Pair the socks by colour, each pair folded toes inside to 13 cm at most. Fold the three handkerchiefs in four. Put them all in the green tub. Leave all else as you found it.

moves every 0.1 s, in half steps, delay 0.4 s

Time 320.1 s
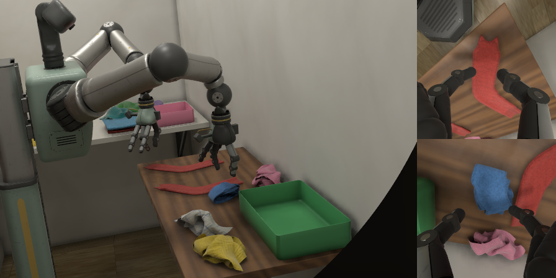C516 R497646672499600500447500585069t500456645i523602629m500543647r477603629e468551609 L431649767500600499548501588030t500525645i523397629m500477647r477400631e397548826

hold
hold
R498514501t500500499m500500499
R497532503t500501500m500499500
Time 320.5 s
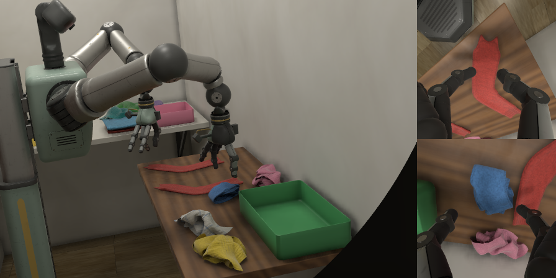C516 R497646672499600501448499586093t500444645i523602629m500555647r477603629e468551608 L431649767500600499548501588030t500525645i523397629m500477647r477400631e397548826

R494548507t500503500m500498500
R494554509500498500500t500507500i500497503m500492501r500497503
R494558507t500500499i500501500m500499500r500500501e516524519
R494556507t500503500i500499501m500494500r500499501
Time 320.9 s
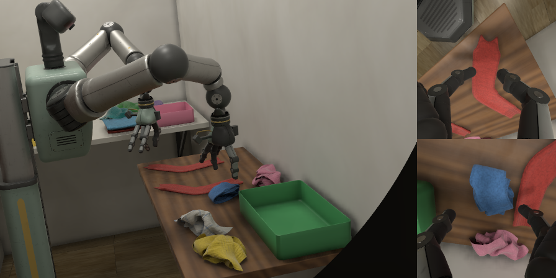C516 R497649673499600501448499585094t500443645i523602629m500555647r477603629e469553609 L431649767500600499548501588030t500525645i523397629m500477647r477400631e397548826

R496548507t500498500i500501499m500501499r500501499
R497538505501498498500t500501501i500501499m500497500r500501499
R497520503t500499500i500503497m500502500r500502498
Rt500501500
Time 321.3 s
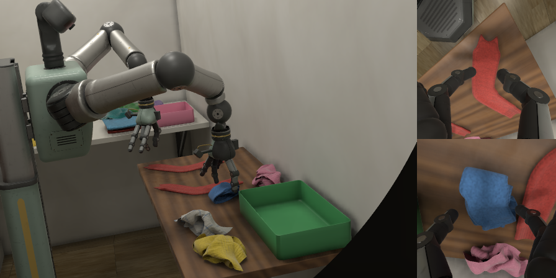C516 R496661675499600500447499585087t500446645i523601630m500551647r477602630e472558612 L431649767500600499548501588030t500525645i523397629m500477647r477400631e397548826

R496498499500500500500
Ri500503497
hold
hold
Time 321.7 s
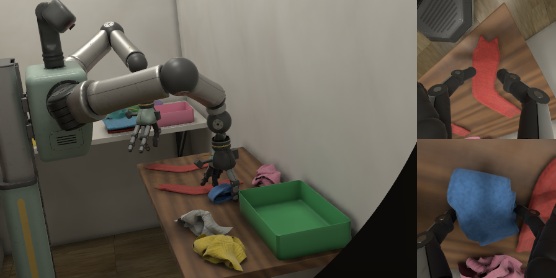C516 R496667676500600501447499585087t500446645i523600631m500551647r477601631e473561614 L431649767500600499548501588030t500525645i523397629m500477647r477400631e397548826

R498500499t500499500
R498504499
R498504499
R498504499
R498504499
Rm500501500
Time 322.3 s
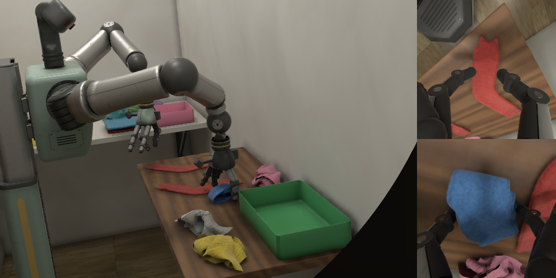C516 R495667675499600500447499585087t500447645i523600631m500551647r477601631e473561614 L431649767500600499548501588030t500525645i523397629m500477647r477400631e397548826

hold
Rt500501500i500502498m500499500r500502498
Rt500503500m500497500
Rt500508500i500500499m500488500r500499500
Rt500514500i500497502m500480499r500497503
Rt500516500i500495504m500477499r500494504
Rt500515499i500495504m500482498r500494504
Rt500513499i500499501m500491499r500495504
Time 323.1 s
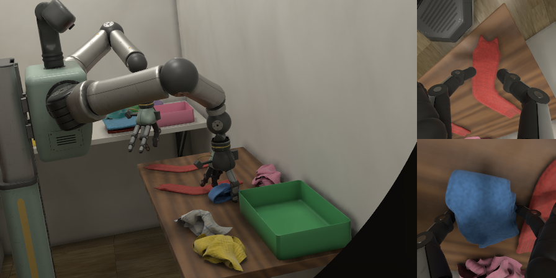C516 R495667676500600501447499585087t500446645i523600632m500551646r477600631e473561614 L431649767500600499548501588030t500525645i523397629m500477647r477400631e397548826

Rt500508499i500501499m500499500r500500501
Rt500500501i500504497m500509501r500505496
Rt500494501i500508494m500515502r500505496
Rt500493501m500515502r500506495
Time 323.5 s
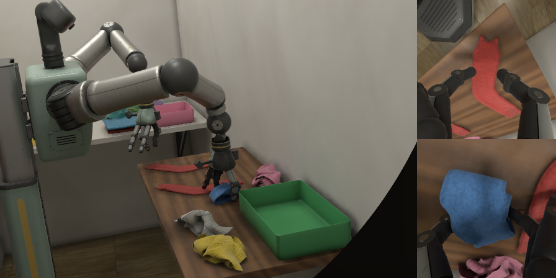C516 R496667675500600500447500585053t500458645i523592638m500528645r477593637e473561614 L431649767500600499548501588030t500525645i523397629m500477647r477400631e397548826

Rt500493500i500504496m500513501r500506495
Rt500494500i500504497m500512501
Ri500504496m500512501
Ri500507494m500510500
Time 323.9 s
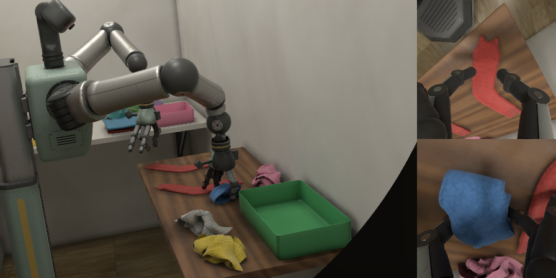C516 R496667676500600500447500585061t500458645i523597634m500536646r477595636e473561614 L431649767500600499548501588030t500525645i523397629m500477647r477400631e397548826

Rt500498500m500509500r500504497
Rt500499500i500504496m500504500r500506495
Rt500504500m500496500
Rm500495500
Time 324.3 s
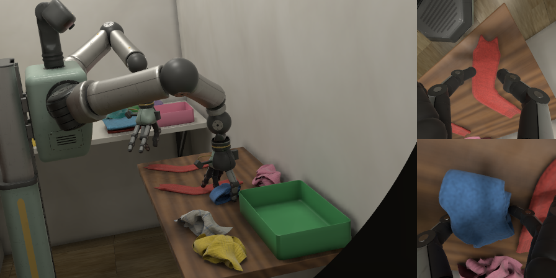C516 R496667675500600501447499585072t500453645i523598634m500543646r477597634e473561613 L431649767500600499548501588030t500525645i523397629m500477647r477400631e397548826

hold
Rt500501500m500498500
Rt500506500i500498502m500490500r500499501
Rt500512499i500495504m500482499r500496504
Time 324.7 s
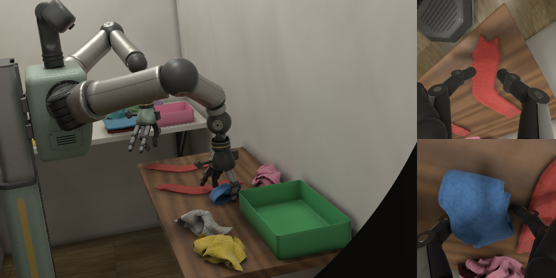C516 R496667676500600501447499585076t500453645i523602630m500547646r477602630e473561614 L431649767500600499548501588030t500525645i523397629m500477647r477400631e397548826

Rt500515499i500494505m500478498r500492506
Rt500516498i500494505m500480497r500493506
R498504499t500512499i500494505m500491499r500494505
Rt500506500i500494504m500502501r500494504
Rt500502501i500498501m500506502r500498501
